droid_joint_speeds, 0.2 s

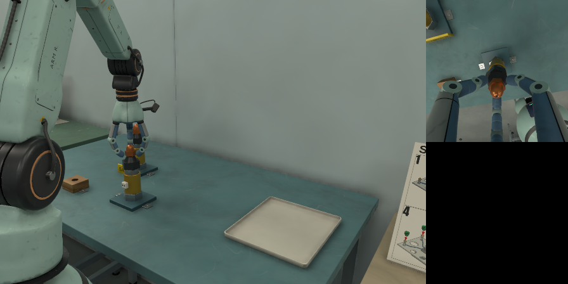R joints -20 13 112 -3 48 161, 396 150 1014, 0 1 -100, -75 -67 -1, 39, tips 0 -27 146, 24 13 147, -24 14 146. Torso joints 281. Base. Camera -324 -554 1349, 82 48 -30, 51 -86 1

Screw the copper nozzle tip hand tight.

[0.00, 0.00, -0.01, 0.01, 0.02, -2.16, 0.73, 0.000, 0.000, 0.000, 0.000, 0.000, 0.000, 0.003, -0.003, 0.006, 0.000, 0.000, 0.000, 0.00]
